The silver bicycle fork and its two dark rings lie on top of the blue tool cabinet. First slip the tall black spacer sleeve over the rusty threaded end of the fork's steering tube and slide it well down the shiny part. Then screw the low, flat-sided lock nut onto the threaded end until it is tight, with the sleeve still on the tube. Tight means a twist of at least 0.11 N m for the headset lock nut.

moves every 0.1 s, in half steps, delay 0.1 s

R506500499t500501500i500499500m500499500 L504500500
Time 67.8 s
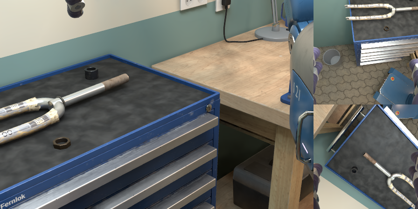C525 R501533553505600500498501400126t500425646i512574647m488574647e573504526 L462531383466574558584496554126t500575645i512426647m488426647e568496352

R497514486499502498500t500512500i500488500m500488500
R474548462499500494500
R457572439498500492500t500511499i500489499m500489499
R447576426496504493500t500507499i500490499m500490499
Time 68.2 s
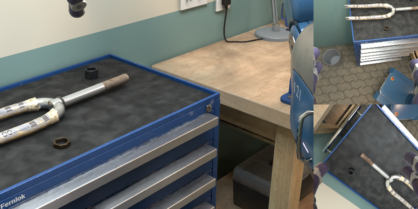C525 R497539548508600500498500400109t500436646i512562647m488562647e572504525 L462531383466574558584496554126t500575645i512426647m488426647e568496352

R448578419497506495500t500506500i500489500m500489500
R451576417498508497500t500506500i500488500m500488500
R454574418500510500500t500506500i500488500m500488500
R453574421500512500500t500507500i500488500m500488500
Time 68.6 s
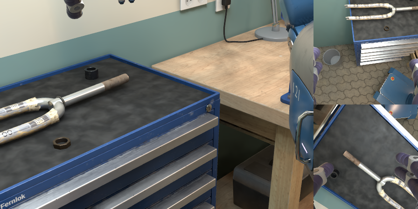C525 R484556530513599499494500400089t500444646i512550647m488550647e563503518 L462531383466574558584496554126t500575645i512426647m488426647e568496352

R453576421501512502500t500508500i500488500m500488500
R452580419504512503500t500509500i500495500m500495500
R453578421504514503500t500509500i500495500m500495500
R453578421503516505500t500509500i500496500m500496500
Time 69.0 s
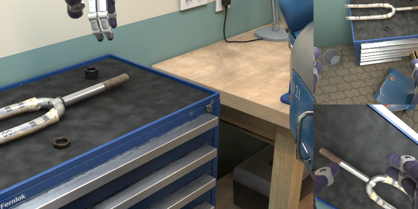C525 R473573513513599501485503401069t500453646i512539647m488539647e552503506 L462531383466574558584496554126t500575645i512426647m488426647e568496352

R456578422502514508500t500509500
R456580421502514508500t500503500i500495500m500495500
R456580421500516509500t500514498i500487498m500487498
R456580422499516510500t500506499i500496499m500496499
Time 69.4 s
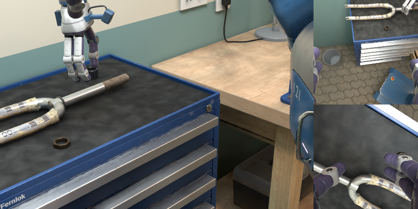C525 R462591496510599503473505404056t500461646i512534647m488534647e541508493 L462531383466574558584496554126t500575645i512426647m488426647e568496352

R458578425500514512500t500501500i500503500m500503500
R460574428498514513500
R469560441495512512500
R482540460496510509500
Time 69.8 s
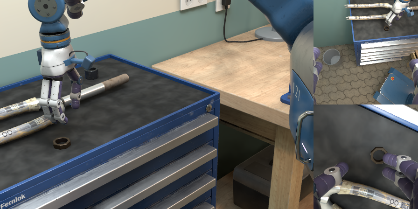C525 R452608480503600502463503407051t500465645i512533646m488533646e531516481 L462531383466574558584496554126t500575645i512426647m488426647e568496352

R492520477
R500506491
hold
R504498500
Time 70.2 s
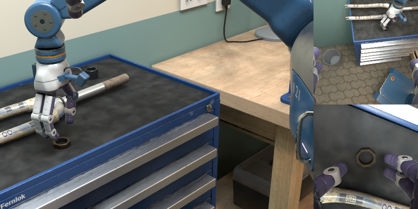C525 R449612476500600501459501409053t500464645i512534646m488534646e528519477 L462531383466574558584496554126t500575645i512426647m488426647e568496352

hold
hold
hold
R506496499
